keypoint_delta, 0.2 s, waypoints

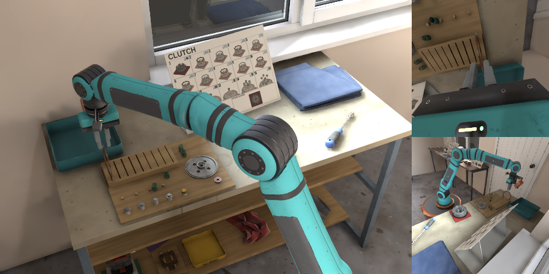R -340 946 1089, -2 100 -1, -92 -2 -39, 16. Camera 1103, -2 65 76, 100 2 0

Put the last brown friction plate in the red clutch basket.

R500517500
